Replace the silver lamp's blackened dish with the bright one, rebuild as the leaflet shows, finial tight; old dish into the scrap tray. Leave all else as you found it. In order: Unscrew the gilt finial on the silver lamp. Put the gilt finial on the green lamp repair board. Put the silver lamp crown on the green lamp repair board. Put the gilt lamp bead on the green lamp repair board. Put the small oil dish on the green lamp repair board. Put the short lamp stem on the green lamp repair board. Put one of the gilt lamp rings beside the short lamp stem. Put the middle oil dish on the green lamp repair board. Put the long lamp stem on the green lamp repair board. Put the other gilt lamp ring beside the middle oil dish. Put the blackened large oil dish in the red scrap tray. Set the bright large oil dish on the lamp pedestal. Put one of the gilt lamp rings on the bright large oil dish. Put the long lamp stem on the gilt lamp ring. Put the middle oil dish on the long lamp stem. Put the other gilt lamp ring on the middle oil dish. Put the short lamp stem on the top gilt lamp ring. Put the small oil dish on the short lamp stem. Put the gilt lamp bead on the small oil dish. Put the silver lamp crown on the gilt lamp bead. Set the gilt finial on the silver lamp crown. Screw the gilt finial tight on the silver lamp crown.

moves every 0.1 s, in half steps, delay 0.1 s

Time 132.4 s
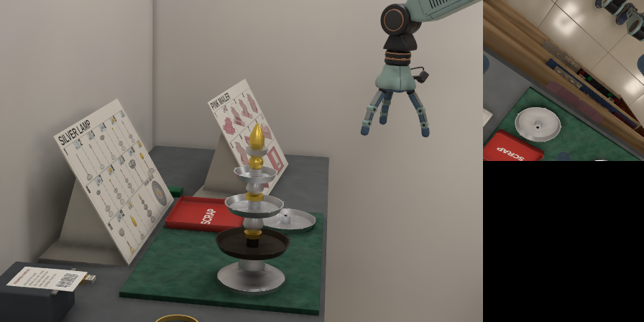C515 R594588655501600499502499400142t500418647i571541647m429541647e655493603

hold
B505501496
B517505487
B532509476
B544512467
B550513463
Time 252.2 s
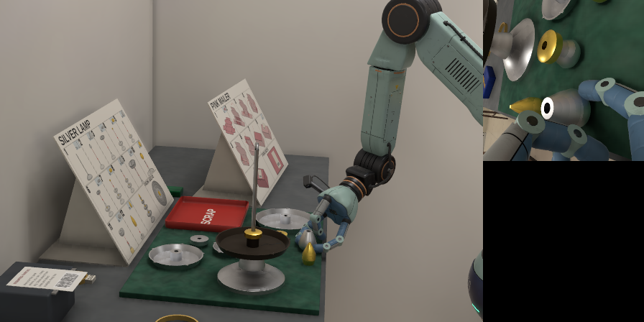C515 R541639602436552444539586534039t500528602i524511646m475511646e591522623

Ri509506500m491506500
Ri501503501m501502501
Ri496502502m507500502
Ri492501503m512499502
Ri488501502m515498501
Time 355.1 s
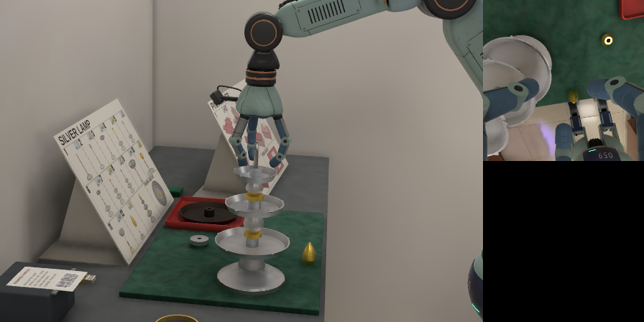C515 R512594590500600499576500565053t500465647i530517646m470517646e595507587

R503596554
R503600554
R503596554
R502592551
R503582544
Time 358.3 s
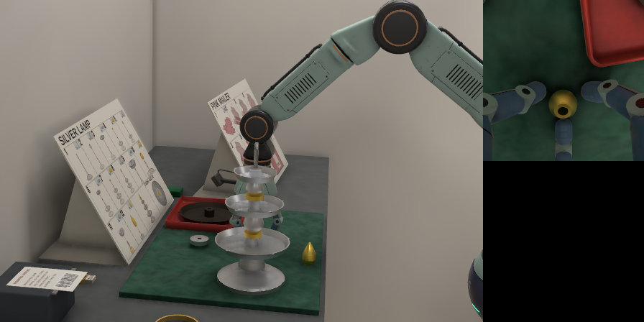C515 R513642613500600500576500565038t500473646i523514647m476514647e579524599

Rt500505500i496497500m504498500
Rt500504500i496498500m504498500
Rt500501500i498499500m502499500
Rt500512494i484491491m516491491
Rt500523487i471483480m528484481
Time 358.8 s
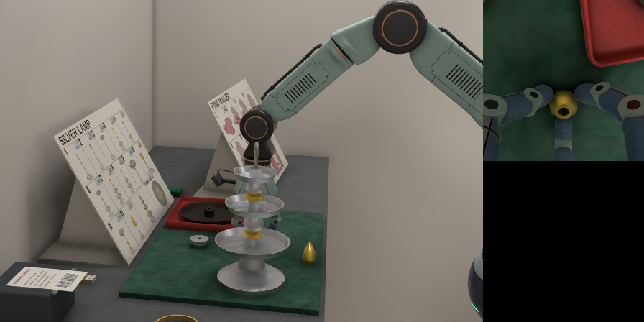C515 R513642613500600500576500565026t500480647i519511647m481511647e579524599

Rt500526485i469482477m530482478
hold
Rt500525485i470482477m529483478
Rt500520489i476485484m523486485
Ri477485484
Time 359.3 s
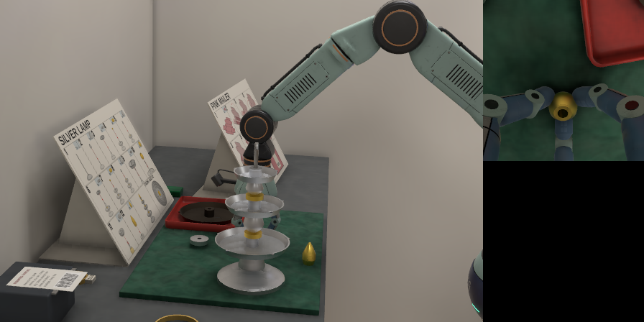C515 R513642613500600500576500565020t500482645i515509645m484509645e579524599

R500496500i476484483m523485484
R500478500t500521489m524485484
R500456497
R499430487
R499410477
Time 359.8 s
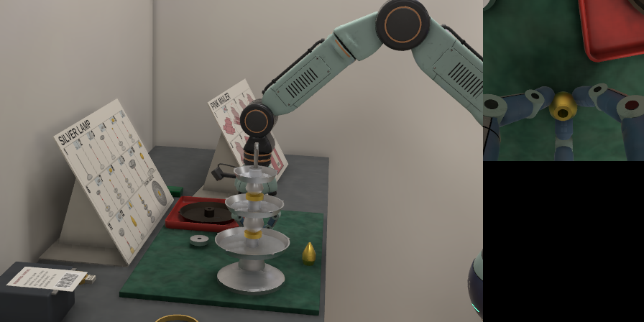C515 R513637613500600500576500565021t500482645i516509645m484510645e580522598

R499400467
R498398462t500522488i474483482m525484483
R497400456t500525485i471482478m528482479
R497398450t500528483i468480475m531480476
R497400446t500529482i467479473m532480474
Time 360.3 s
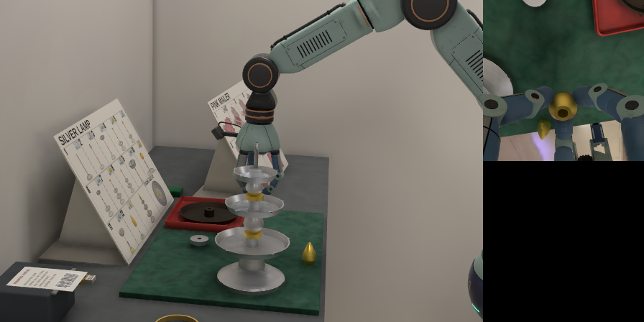C515 R512611604500600500576500565020t500482645i516509645m484509645e590511593

R497406446
R496408440t500528482i468479473m531480475
R497410436i468480474
R496414430
R495420425
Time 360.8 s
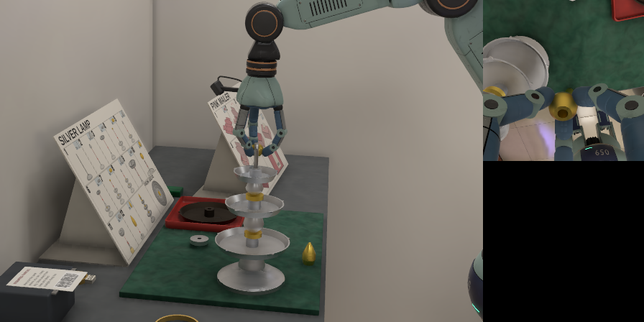C515 R512585588500600501576500565020t500482645i515509645m485509645e597506586

R495434419t500529482i468479473m531479474
R495450419
R498470429i468478472m532479474
R497486446t500527484i470479476m529480477
R498496472t500522488i476483483m523483484
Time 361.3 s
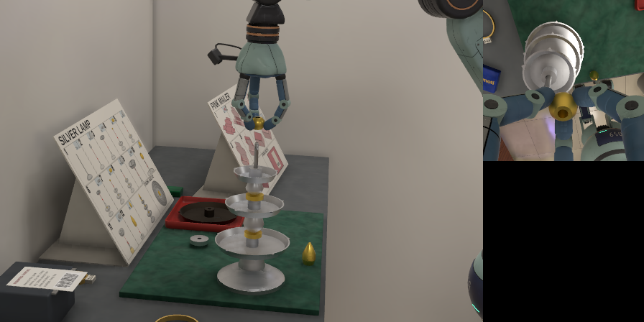C515 R511568567500600501576499565020t500482645i515509645m485509645e596506579

R499500492t500521489i477483484m522484485
hold
hold
R500516500497500500500i478484485m521485486
R500528500
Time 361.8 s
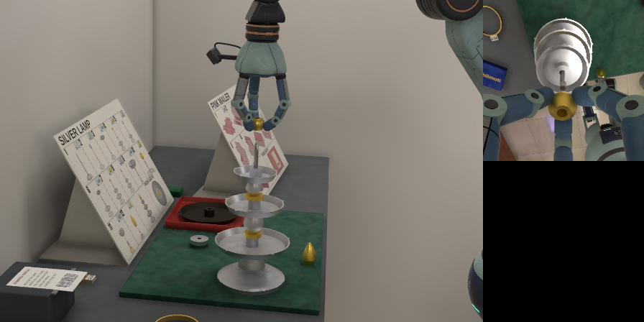C515 R510568564500600501576499565021t500481646i516509645m484509645e596507578

R500528503
R500522500
R500516500t500520489i479484485m520485487
R500512500
R500508500
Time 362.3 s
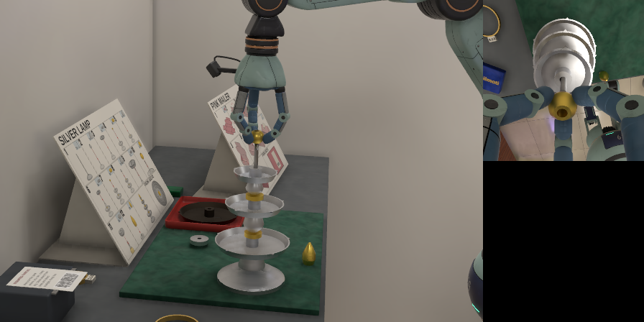C515 R510574564500600499576500565021t500481646i516509645m484509645e596507578

hold
hold
Rt500521488i478484485m521485486
R500500500
R500506500
R500516500
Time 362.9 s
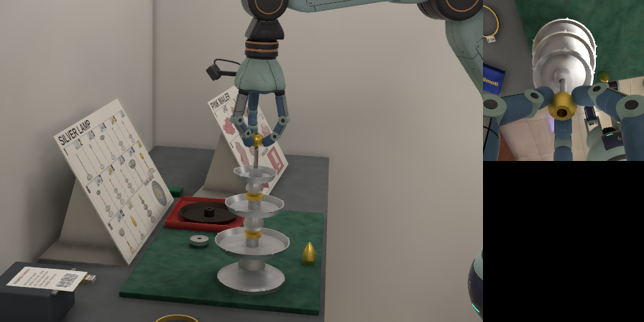C515 R510575564500600499576500565021t500481645i516508645m484509645e596507578

R500528500t500523488i477483484m522484485
R500536500
R500536500
R500528500
R500520500
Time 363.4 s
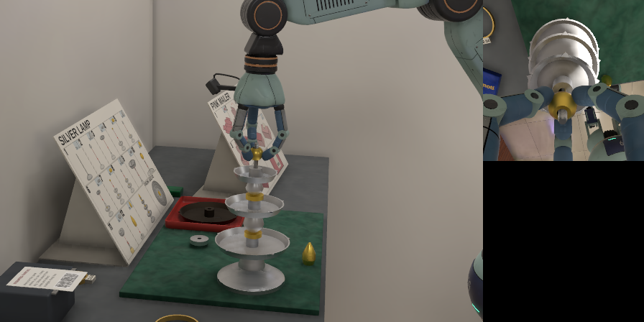C515 R510583564500600499576500565021t500481645i516508645m484509645e595507578

R500514500
R500508500
Ri478483484m521484486
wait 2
Rt500512494i488491493m511491494
Rt500501500i499500500m501500500
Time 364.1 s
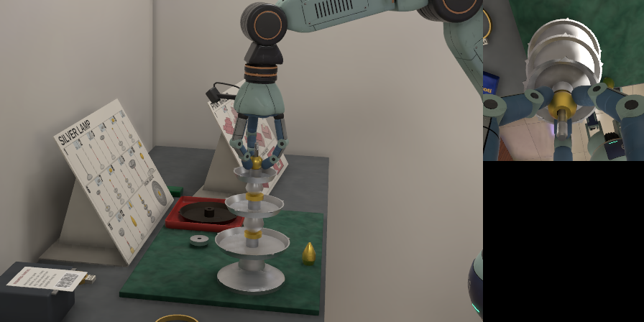C515 R510586564500600499576500565021t500481646i516508645m484509645e594508578

Rt500498500i502501500m498501500
Rt500496500i503502500m497502500
Rt500493500i507504500m494503500
Rt500492501i507504501m493504501
Rt500495501
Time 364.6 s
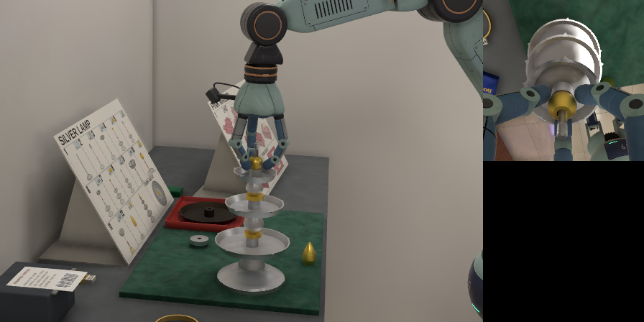C515 R510586564500600499576500565029t500476646i519511645m481511645e594508578

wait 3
Ri500501500
hold
hold
R500478500t500494500i506503500m495504500
R500456500
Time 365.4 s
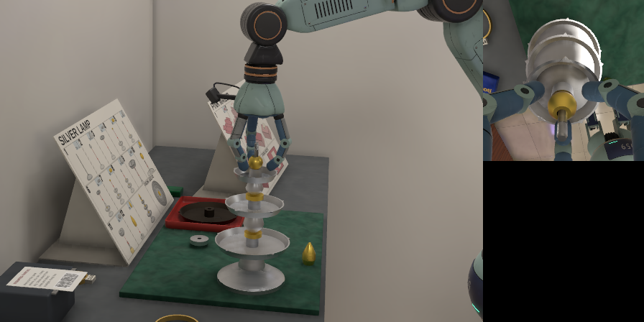C515 R510586564500600499576500565041t500471647i525514646m475514646e594508578

R502432501
R499418504i502501500m498501500
R492426514
R484450525500500500500
R473490540
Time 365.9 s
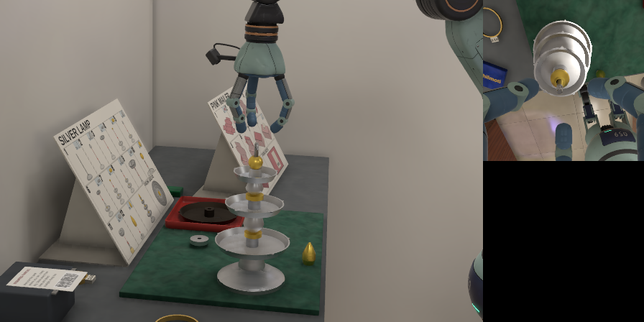C515 R509567566500600499576501565053t500465647i530517647m470517646e595507579

R465522551
R459554559
R458576561
R460586558
R463590557
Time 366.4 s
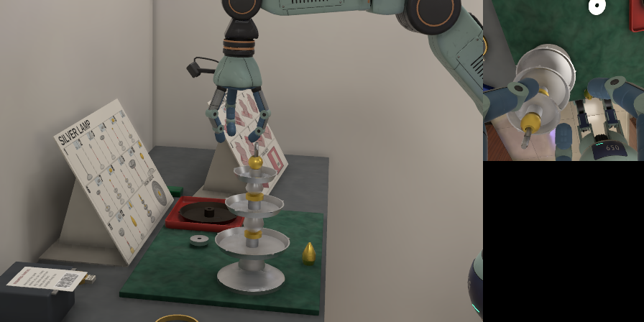C515 R499579580500600499576501565053t500465647i530517647m470517646e587514583

R465592554
R466594550
R467598548502500501500
R469600546
R472600542
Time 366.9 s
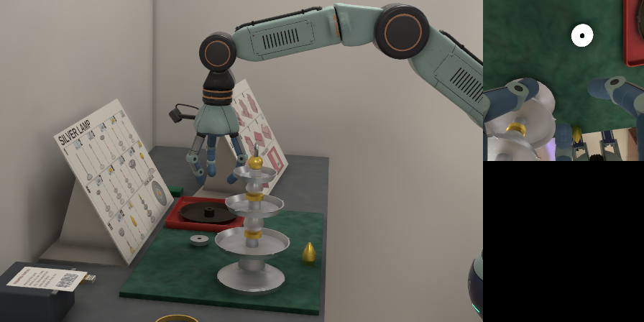C515 R490605594500600499576500565053t500465647i530517647m470517646e576526589

R473602540
R475600534
R480592527
R488574516
R494554508
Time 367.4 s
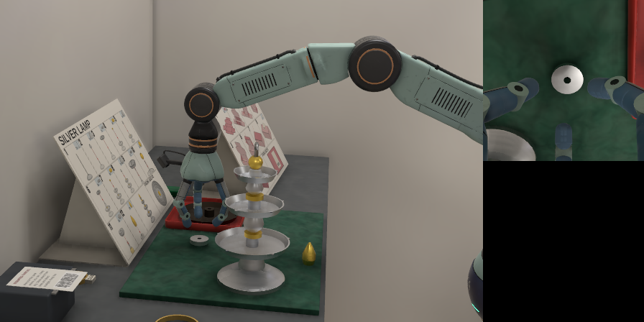C515 R484632604500600499576500565053t500465647i530517647m470517646e566542594

R498526503
hold
hold
hold
R502514501t500501500i499500500
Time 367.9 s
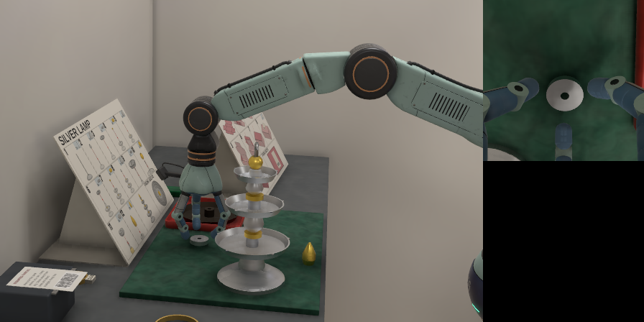C515 R483637604500600499576501565053t500465647i530517647m470517646e565546595

R503526502
R503526502
R500516500
R501508498
hold
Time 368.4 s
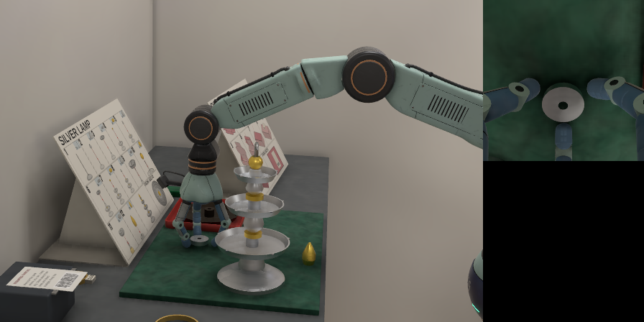C515 R483642605500600499576501565052t500466647i529517646m470517646e564548595

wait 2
Rt500506500i491495500m509494500
hold
Rt500506500i496497500m504498500
Rt500506500i497498500m504498500
Rt500508497i491495496m509495496
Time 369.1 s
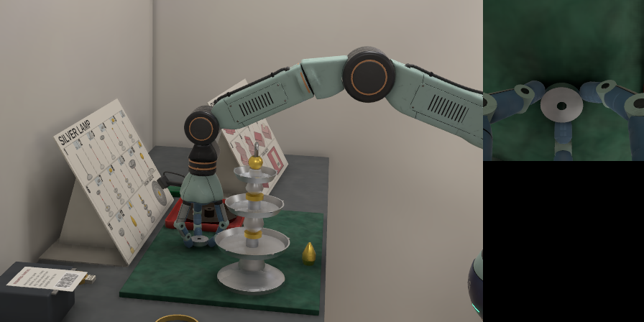C515 R484642605500600499576501565038t500472647i523513647m477513647e564548595

Rt500520490i473485484m526485485
Rt500531482i462478471m537478472
Rt500528484i465479474m534480475
Rt500530483i465478473m536479473
hold
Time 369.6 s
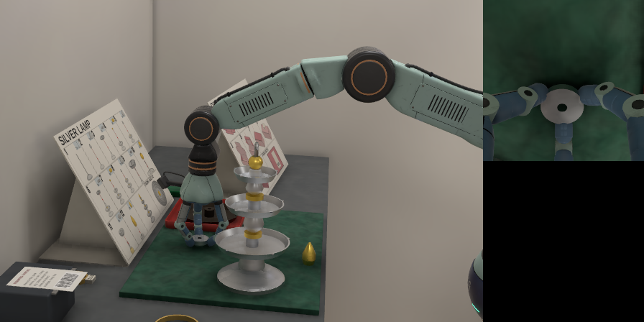C515 R484642605500600499576501565032t500475645i519513645m480512645e564548595

Rt500530483i464477472m537478472
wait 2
R500478500
R501454498
R505426494
R509406487
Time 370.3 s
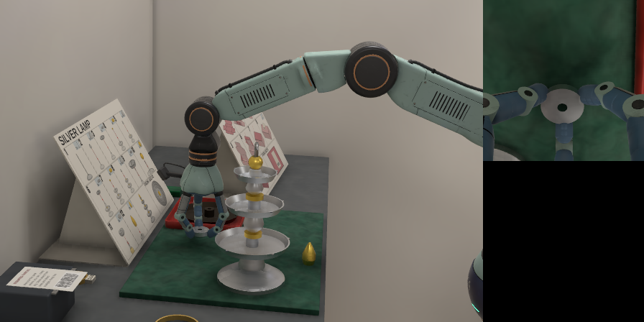C515 R484635604500600499576501565032t500475645i520513645m480512645e565545595

R514394481
R519396474
R522394467
R526398462
R528400458i465477472m536479472
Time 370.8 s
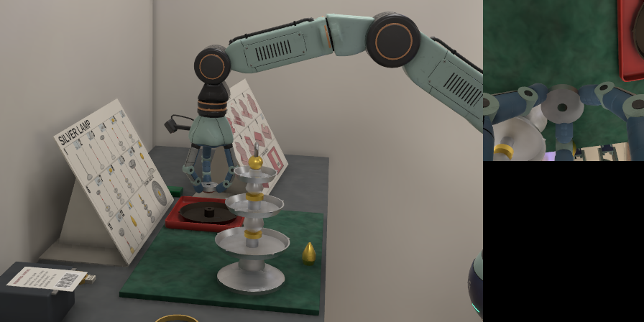C515 R488606597499600500576501565032t500475645i520513645m480512645e573530591

R531402454
R535406449
R539408444
R541416441
R543422435
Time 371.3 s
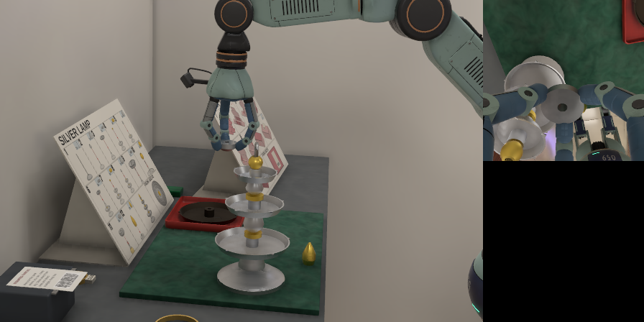C515 R498580584499600500576501566032t500475645i520513645m480513645e584517585

R545436429
R547450425
R542470436
R531488454
R516498475
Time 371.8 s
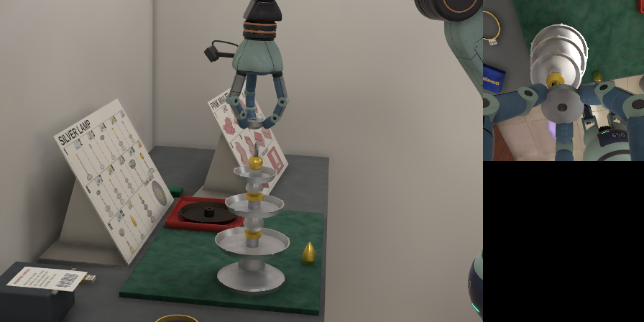C515 R510567566499600500576500566032t500475645i520513645m480513645e595507579

hold
hold
hold
R500514500
R497528500
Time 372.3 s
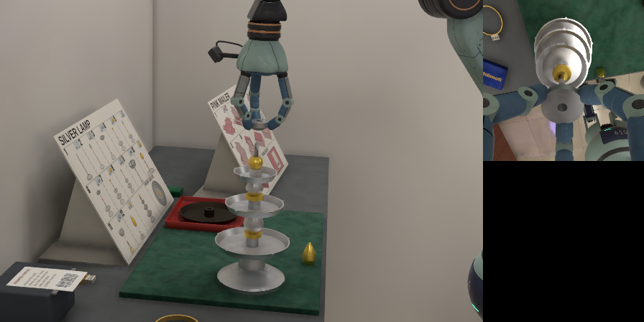C515 R511567564500600500576500566032t500475645i520513645m480513645e597506578

R496530499
R498524499
R500516500
R500512500
hold
